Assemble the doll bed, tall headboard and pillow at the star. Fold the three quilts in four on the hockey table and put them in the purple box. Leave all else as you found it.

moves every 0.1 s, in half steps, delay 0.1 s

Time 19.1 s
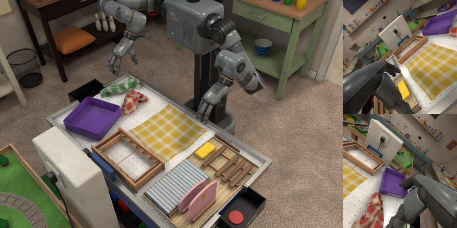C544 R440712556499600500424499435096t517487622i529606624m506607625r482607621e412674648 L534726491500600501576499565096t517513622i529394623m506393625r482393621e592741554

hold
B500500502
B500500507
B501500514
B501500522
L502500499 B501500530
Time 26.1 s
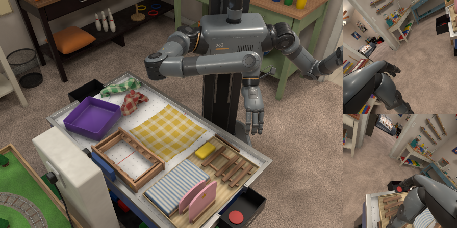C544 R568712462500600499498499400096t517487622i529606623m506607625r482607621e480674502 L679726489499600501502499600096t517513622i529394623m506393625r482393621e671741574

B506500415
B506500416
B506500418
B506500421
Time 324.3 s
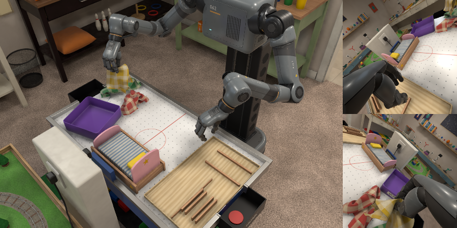C544 R427719562500600499457499410000t516536623i524550625m506548625r487548621e483713648 L530731465500600500596500529030t517476623i526430624m506430624r485430621e622721512

hold
R500500500
hold
hold
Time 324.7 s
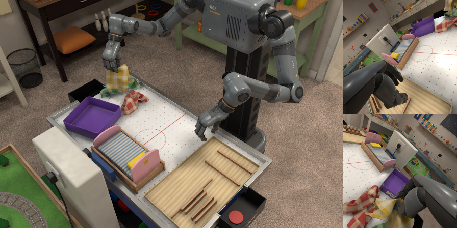C544 R426719562499600500457499410000t516536623i524550625m506548625r487548621e483713649 L530731465500600500596500529030t517476623i526430624m506430624r485430621e622721512

hold
B509500500
B523500500
B536500500
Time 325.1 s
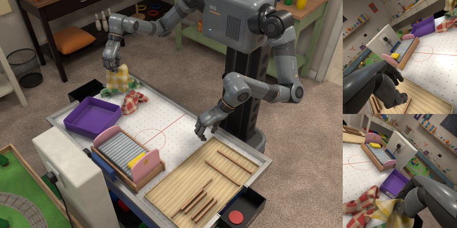C544 R426719561499600499457499410000t516536623i524550625m506548625r487548621e482713648 L529730464500600500596500529030t517476623i526430624m506430624r485430621e621721511

B540500500
R495504496501500497500 B534500500
B517500500
hold
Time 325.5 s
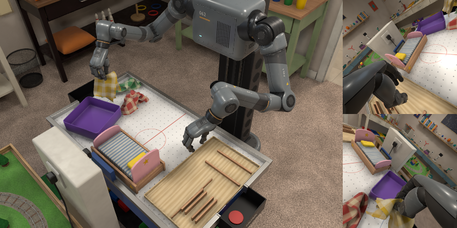C544 R413720549501600500457500410000t516536623i524550625m506548625r487548621e472713637 L516732452501600501596499529030t517476623i526430624m506430624r485430621e610721500

hold
hold
hold
hold
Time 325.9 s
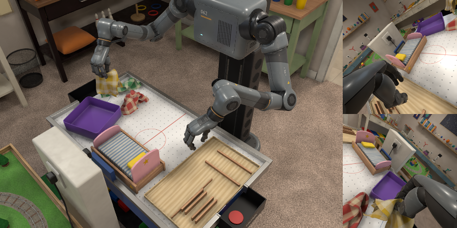C544 R415719551500600499457499410000t516536623i524550625m506548625r487548621e471713636 L518730454500600500596500529030t517476623i526430624m506430624r485430621e610721499

hold
hold
hold
hold
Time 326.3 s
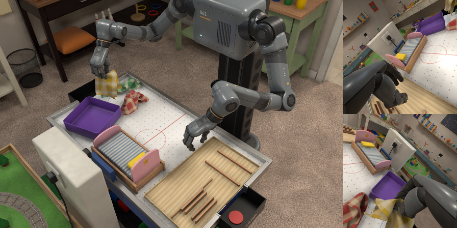C544 R415719550500600500457500410000t516536623i524550625m506548625r487548621e471713636 L518730453500600500596500529030t517476623i526430624m506430624r485430621e610721499

hold
hold
hold
hold
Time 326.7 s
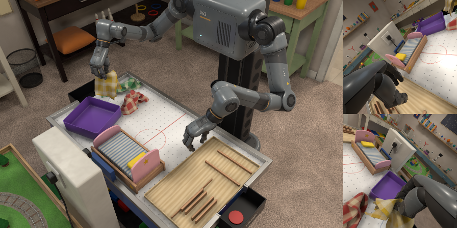C544 R415719550500600500457500410000t516536623i524550625m506548625r487548621e471713636 L518731453500600500596500529030t517476623i526430624m506430624r485430621e610721499

hold
hold
hold
hold
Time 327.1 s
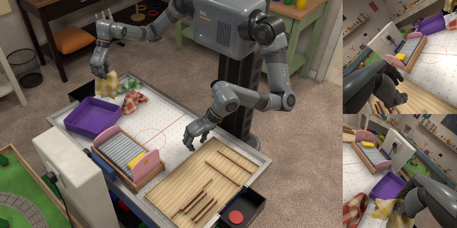C544 R415719550500600500457500410000t516536623i524550625m506548625r487548621e471713636 L518731453500600500596500529030t517476623i526430624m506430624r485430621e610721499

hold
hold
hold
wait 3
R498502496
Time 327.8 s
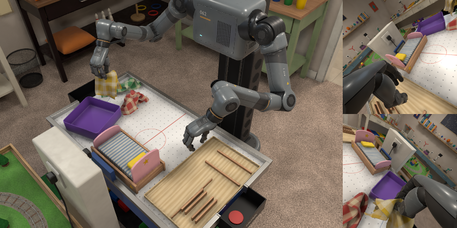C544 R415719550500600500457500410000t516536623i524550625m506548625r487548621e471713636 L518731453500600500596500529030t517476623i526430624m506430624r485430621e610721499

R495506491
R493510486
R491514482
R490518476
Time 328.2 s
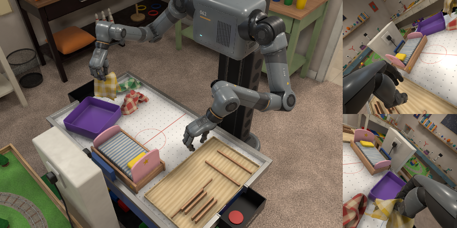C544 R413721548500600500457500410000t516536623i524550625m506548625r487548621e470713635 L518731453500600500596500529030t517476623i526430624m506430624r485430621e610721499

R488520472
R485522472
R486522473
R487522471
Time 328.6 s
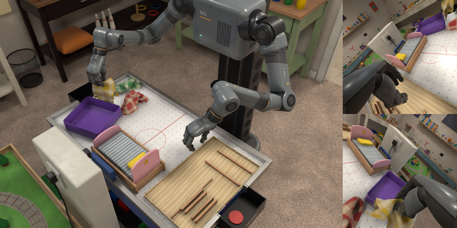C544 R411726542500600500457500410000t516536623i524550625m506548625r487548621e469713631 L518731453500600500596500529030t517476623i526430624m506430624r485430621e610721499

R488524472502500499500
R487526475
R487528475503500501500
R490528476504500500500
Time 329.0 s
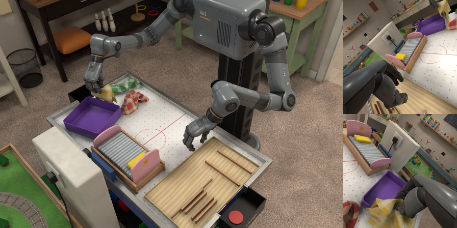C544 R408731536501600501457501410000t516536623i524550625m506548625r487548621e467713626 L518731453500600500596500529030t517476623i526430624m506430624r485430621e610721499

R490528476504500498500
R488528477504500498500
R490528476504500498500
R490528476504500498500
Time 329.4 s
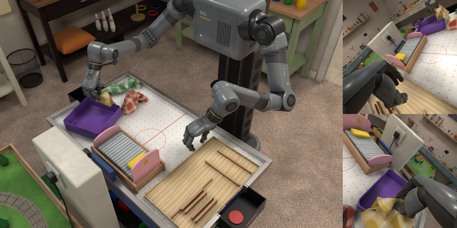C544 R405737531502600504457505410000t516536623i524550625m506548625r487548621e465713621 L518731453500600500596500529030t517476623i526430624m506430624r485430621e610721499

R487528475505500497500
R487526475505500497500
R489526474506500499500
R489528474506500499500
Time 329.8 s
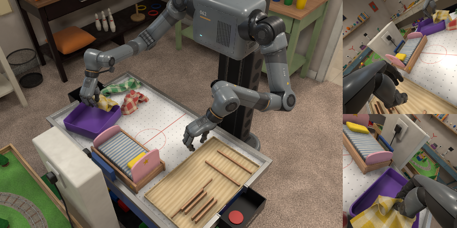C544 R403743526504600508458509410000t516536623i524550625m506548625r487548621e463712615 L518731453500600500596500529030t517476623i526430624m506430624r485430621e610721499

R487528475505500497500
R487526475505500497500
R487526475504500498500
R489528474504500498500
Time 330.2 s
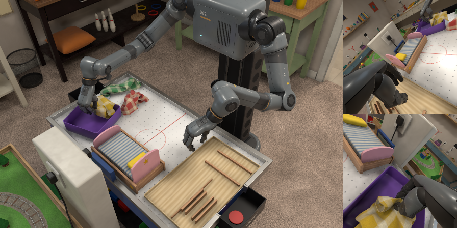C544 R400749521506599513458514410000t516536623i524550625m506548625r487548621e461710607 L518731453500600500596500529030t517476623i526430624m506430624r485430621e610721499

R489528474504500498500
R489526474504500500500
R488526477504502500500
R491524478504500498500
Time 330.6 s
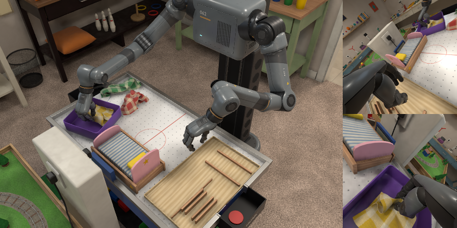C544 R398756515508598516458518411000t516536623i524550625m506548625r487548621e459707597 L518731453500600500596500529030t517476623i526430624m506430624r485430621e610721499

R491520482
R494514488502500499500
R498510492
R498504496
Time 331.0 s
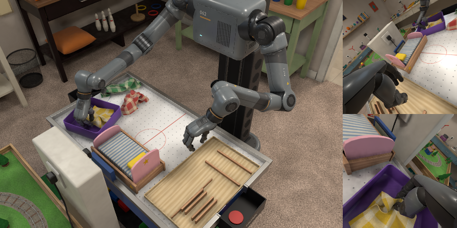C544 R396759512509598518458520411000t516536623i524550625m506548625r487548621e459705593 L518731453500600500596500529030t517476623i526430624m506430624r485430621e610721499

hold
R500500500
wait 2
Rt503521492i499485494m500494497r500501500
Rt502511497i500497498m500503499r499507500
Rt501499500i501507499m500510499r499509500
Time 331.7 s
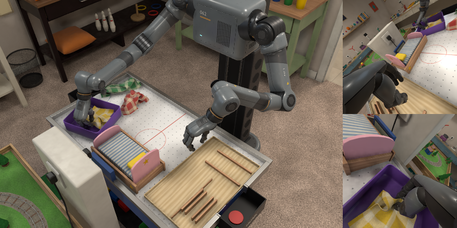C544 R396759511509598518458520411000t516535623i524550625m506548625r487548621e459705592 L518731453500600500596500529030t517476623i526430624m506430624r485430621e610721499

Rt501495501i501513500m500513500r499512500
Rt501492501i501513499m500513500r499510500
Rt500494501i501509500m500507501
Rt500498500i500503500
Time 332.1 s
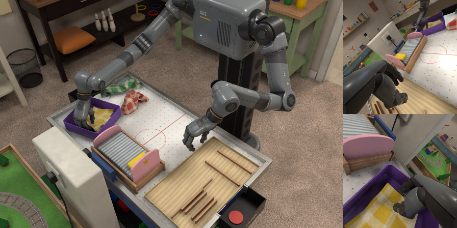C544 R396760511509598518458520411015t517531623i525563624m506562624r486561621e459705592 L518731453500600500596500529030t517476623i526430624m506430624r485430621e610721499

Ri500499500
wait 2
R500498500496500502500t500503499m500499499r500496500
R499496498491500505500t500507499i500498500m500498499
R497494499486500507500t501510498i500496499m500497499
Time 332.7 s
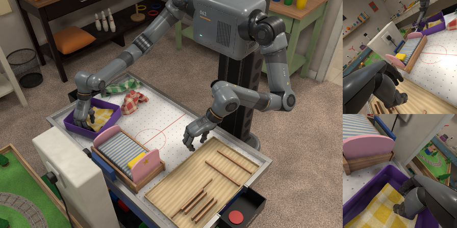C544 R396759511508598517458519411016t517531623i525563624m506563625r486563621e459705593 L518731453500600500596500529030t517476623i526430624m506430624r485430621e610721499

R498494496482500509500t501509498
R498494496477500512500t499494502i500502501m500501501r500504500
R498490496473500514500t499491502
R499480498475500513500
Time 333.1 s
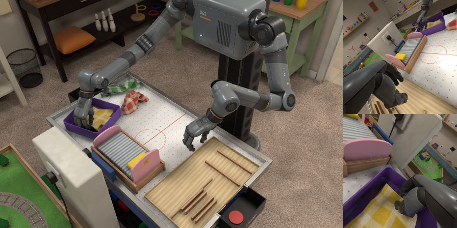C544 R395758510502600504457504410005t518539622i525560624m506561624r486560621e462709598 L518731453500600500596500529030t517476623i526430624m506430624r485430621e610721499

R499470498480500508500
R500464500487500505500t500499500
R500458504493500504500
R501456511496494502500
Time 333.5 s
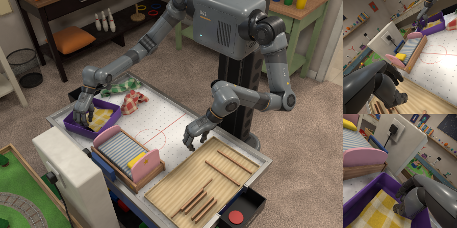C544 R395752509495599489458488410016t517531623i525563625m506563625r486563621e464713605 L518731453500600500596500529030t517476623i526430624m506430624r485430621e610721499

R500458518500486500500
R500464525504480500500
R500468530506476499500
R500470534508472498500
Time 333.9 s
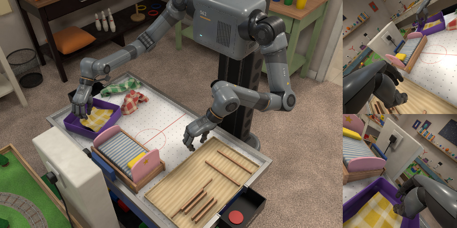C544 R395744513494599488466487407016t517531623i525563625m506563625r486564621e462711609 L518731453500600500596500529030t517476623i526430624m506430624r485430621e610721499

R500468534508472498500
R500466534508472498500
R501468531508474498500
R499468532507474496500
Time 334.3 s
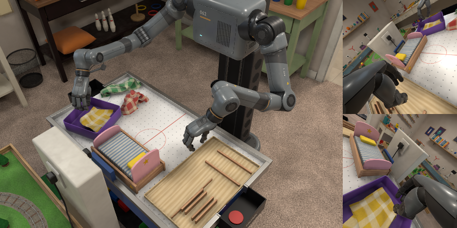C544 R395737520497600493486493401016t517531623i525563625m506563625r486564621e457705613 L518731453500600500596500529030t517476623i526430624m506430624r485430621e610721499

R500470534507474496500
R501474529506476499500
R500478522504482500500
R499482516504486498500
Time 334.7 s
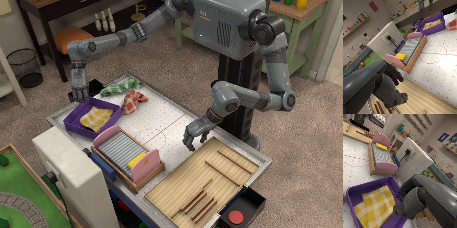C544 R395730528499600498506498400016t517531623i525563625m506563625r486564621e452699615 L518731453500600500596500529030t517476623i526430624m506430624r485430621e610721499

R499488512504490498500
R501496506
hold
R501500502500500500500
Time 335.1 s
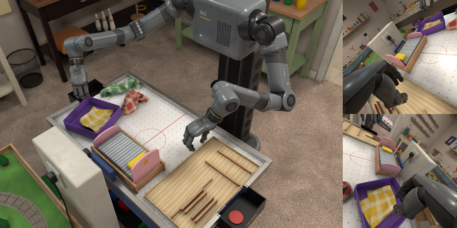C544 R395728530500600500512500401016t517531623i525563625m506563625r486564621e451698614 L518731453500600500596500529030t517476623i526430624m506430624r485430621e610721499

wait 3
Rt504502500i500504501m500501500
Rt527512498i502526501m500515504r500505501
Rt546530486i505552492m500547503r498526503
Rt546547470i507566477m500573488r495557494
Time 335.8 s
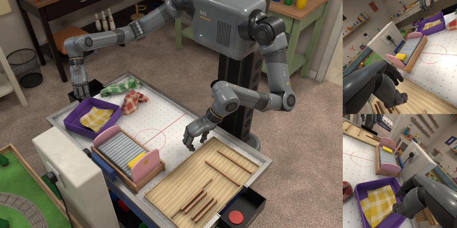C544 R395728530500600500512500401022t533536623i526578627m506571627r486566622e451698615 L518731453500600500596500529030t517476623i526430624m506430624r485430621e610721499

Rt522555458i505550475m500566479r494567480
Rt496546463i503525483r495554473
Rt488527479i501509492m500516488r497528479
Rt494507495i500502498m500503497
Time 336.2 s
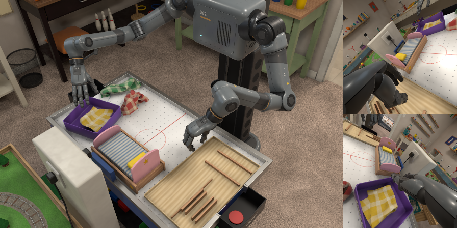C544 R395728530500600500512500401028t566596579i533637603m506645610r479639603e451698615 L518731453500600500596500529030t517476623i526430624m506430624r485430621e610721499

Rt495498505i499495505m500481511r501493506
Rt492489513i498487511m500426514r505447523
Rt483484515i497475517m500398479r509403500
Rt478481515m500419445r507408458
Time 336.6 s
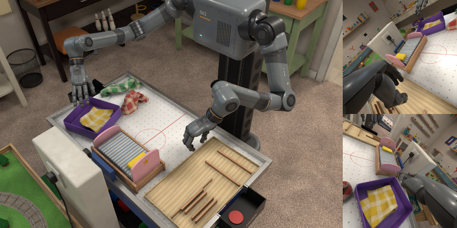C544 R395728530500600500512500401014t559596582i532633607m506620622r480629610e451698615 L518731453500600500596500529030t517476623i526430624m506430624r485430621e610721499

Rt483486509m500464448r504446443
Rt490495500i499494503
Rt496497499m500499493r500499488
Rt498499499m500501494r500500494
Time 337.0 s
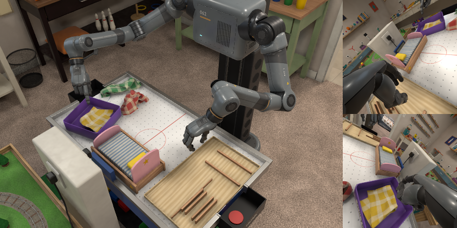C544 R395728530500600500512500401000t537579596i530612619m506539570r487536566e451698615 L518731453500600500596500529030t517476623i526430624m506430624r485430621e610721499

R500500500500498500500r500501495
R501502502500492500500
R502506504500486500500
R502510504500482500500
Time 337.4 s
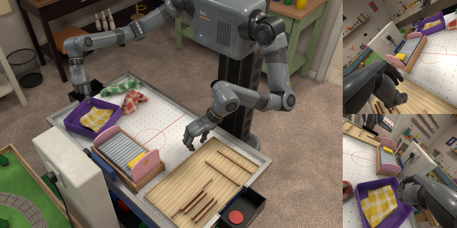C544 R395728530500600500514500401000t536577595i530610620m506540565r487537559e451698614 L518731453500600500596500529030t517476623i526430624m506430624r485430621e610721499

R503512505500478500500
R504514507500472500500
R504518507500468500500
R504518507500466500500
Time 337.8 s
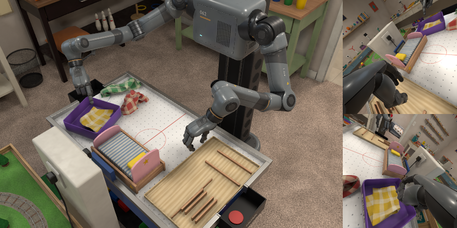C544 R396731532500600500534500406000t535577595i530610620m506540564r487537559e450696611 L518731453500600500596500529030t517476623i526430624m506430624r485430621e610721499

R504518507500466500500
R504516507500468500500
R505516509500468500500
R505518509500466500500
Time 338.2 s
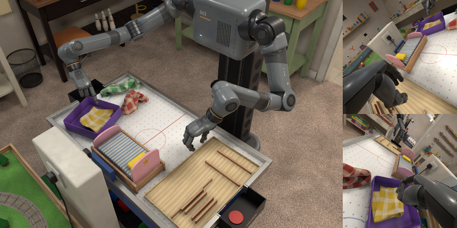C544 R397735533500600500556500417000t535577595i530610620m506540564r487537559e448693606 L518731453500600500596500529030t517476623i526430624m506430624r485430621e610721499

R504518507500466500500
R504518507502468499500
R505520509502468499500
R505528509500468500500
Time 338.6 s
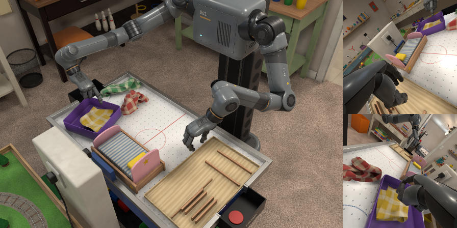C544 R397739535500600500573500431000t535577595i530610620m506540564r487537559e447691601 L518731453500600500596500529030t517476623i526430624m506430624r485430621e610721499

R505538506500472500500
R505548504501476502500
R505548504501480502500
R504540503500486500500
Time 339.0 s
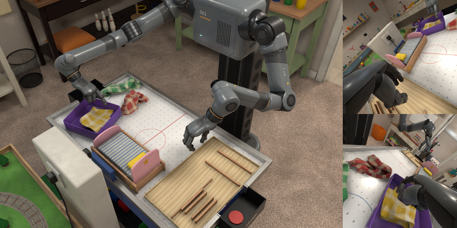C544 R398748536500600500587500450000t535577595i530610620m506540564r487537559e448688592 L518731453500600500596500529030t517476623i526430624m506430624r485430621e610721499

R502532504500490500500
R501522502500492500500
R503514501
R502506499501498502500
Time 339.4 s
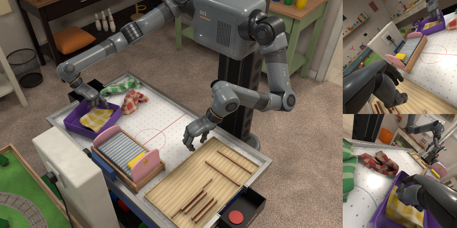C544 R399754537500600500590500456000t535577595i530610620m506540564r487537559e449686586 L518731453500600500596500529030t517476623i526430624m506430624r485430621e610721499

hold
R498500501500500500500
hold
R500498500
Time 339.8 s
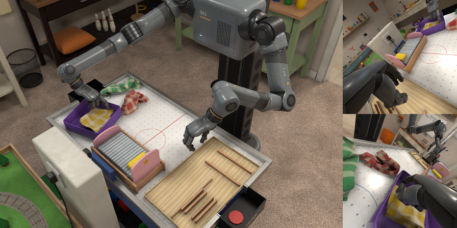C544 R399755537500600500590500457000t535577595i530610620m506540564r487537559e449686586 L518731453500600500596500529030t517476623i526430624m506430624r485430621e610721499

hold
hold
hold
R500504500
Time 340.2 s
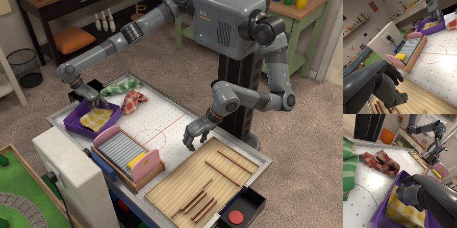C544 R399755537500600500590500457000t535577595i530610620m506540564r487537559e449686586 L518731453500600500596500529030t517476623i526430624m506430624r485430621e610721499

R500506500
R502508499
R502512499
R502516499
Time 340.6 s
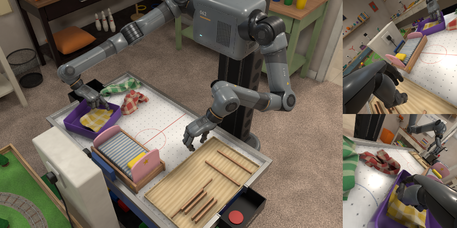C544 R399756537500600500590500457000t535577595i530610620m506540564r487537559e449686585 L518731453500600500596500529030t517476623i526430624m506430624r485430621e610721499

R502516499
R502514499
R503512501e500494500
R503508501e497492499
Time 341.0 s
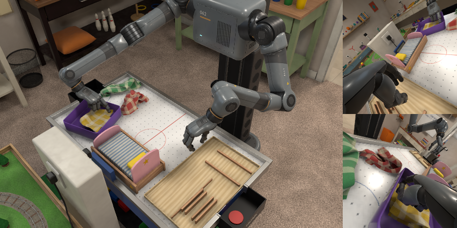C544 R400760536500600500590500457000t535577595i530610620m506540564r487537559e450683580 L518731453500600500596500529030t517476623i526430624m506430624r485430621e610721499

R502506504e502488487
Re503492485
hold
hold
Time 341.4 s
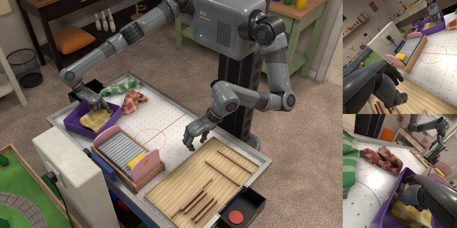C544 R400761537500600500590500457000t535577595i530610620m506540564r487537559e450682578 L518731453500600500596500529030t517476623i526430624m506430624r485430621e610721499

hold
R500500500
hold
hold
hold
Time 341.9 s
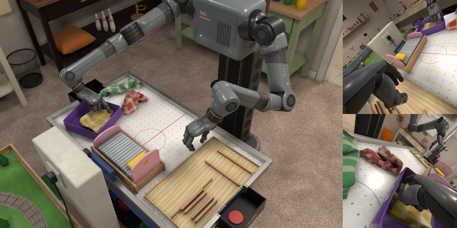C544 R400761537500600500590500457000t535577595i530610620m506540564r487537559e450682578 L518731453500600500596500529030t517476623i526430624m506430624r485430621e609721499

hold
hold
R500502500
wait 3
R502500499
R504500495
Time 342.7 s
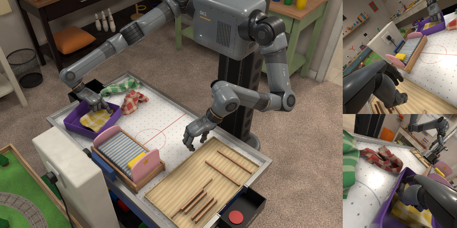C544 R400761537500600500590500457000t535577595i530610620m506540564r487537559e450682579 L518731453500600500596500529030t517476623i526430624m506430624r485430621e609721499

R507502492
R509502491
R510502493
R510500493
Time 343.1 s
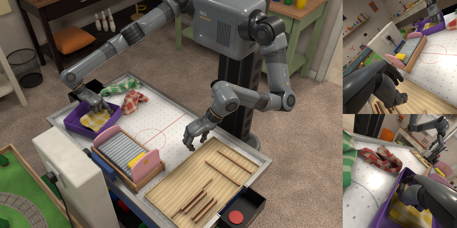C544 R401762535500600500590500457000t535577595i530610620m506540564r487537559e451682577 L518731453500600500596500529030t517476623i526430624m506430624r485430621e609721499

R509500491
R507500492
R504500495
hold
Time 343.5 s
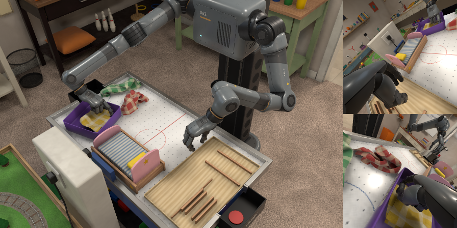C544 R403762534500600500590500457000t535577595i530610620m506540564r487537559e453678570 L518731453500600500596500529030t517476623i526430624m506430624r485430621e609721499

R502502499
hold
hold
hold
hold
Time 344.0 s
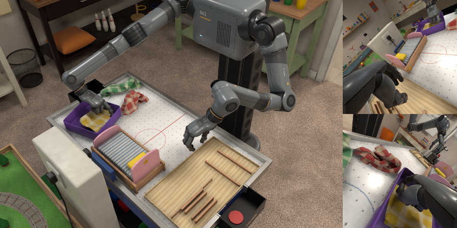C544 R403762533500600500590500457000t535577595i530610620m506540564r487537559e454679570 L518731453500600500596500529030t517476623i526430624m506430624r485430621e609721499

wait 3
Re504504500
hold
hold
Re501504506
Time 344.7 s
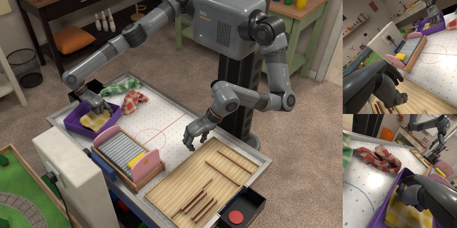C544 R403762533500600500590500457000t535577595i530610620m506540564r487537559e454679569 L518731453500600500596500529030t517476623i526430624m506430624r485430621e609721499

hold
Re497504508
Re496502509
Re492498511
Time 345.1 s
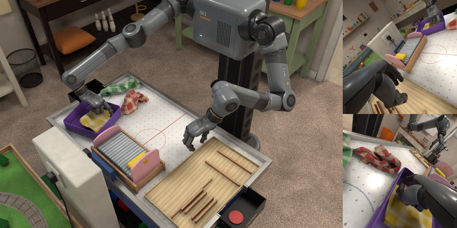C544 R403762533500600500590500457000t535577595i530610620m506540564r487537559e454680570 L518731453500600500596500529030t517476623i526430624m506430624r485430621e610721499

Re487490514
Re482484523
Re479484529
R501500502
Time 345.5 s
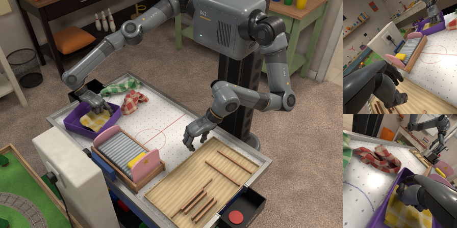C544 R403762533500600500590500457000t535577595i530610620m506540564r487537559e451678574 L518731453500600500596500529030t517476623i526430624m506430624r485430621e610721499

R501500502e483492529
Re484498533
Re489506531
Re494512523
